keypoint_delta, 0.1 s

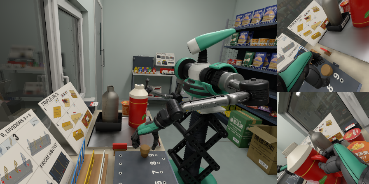R 15 360 1051, 9 13 -99, -100 0 -9, 4, tips 15 38 124, 21 57 126, 4 56 125, -13 57 122, -27 59 109. L 56 413 589, 0 100 0, 93 -1 -37, 54, tips 15 -12 124, 21 -81 125, 4 -81 125, -12 -82 122, -28 -83 109. Base. Camera 519, 2 28 96, 100 -6 0

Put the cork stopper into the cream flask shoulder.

R500500500504500501495500500t500500500i500500500m500500500r500500500 L500512501483501506516500493t500492500i500507500m500507500r500509500l500509500 B500500500
